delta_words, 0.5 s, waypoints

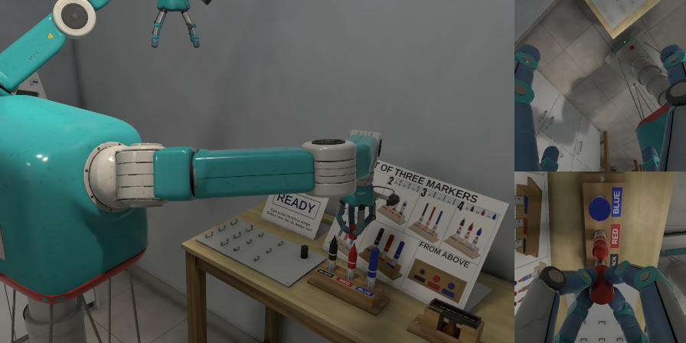R 253 570 1031, 0 100 -1, -100 0 -8, 14, tips 0 -12 122, 14 0 122, 0 15 122, -13 0 122. L -211 173 1303, 0 100 0, 83 0 -56, 126, tips 0 73 123, 73 0 123, 0 -73 123, -73 0 123. Base. Camera 751, 1 38 92, 100 -3 0

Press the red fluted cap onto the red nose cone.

R right 4 down 3 near 1 tipaway 0 close 14t500520487i473500481m500471480r528500480 L right 0 tipaway 0 B500500500
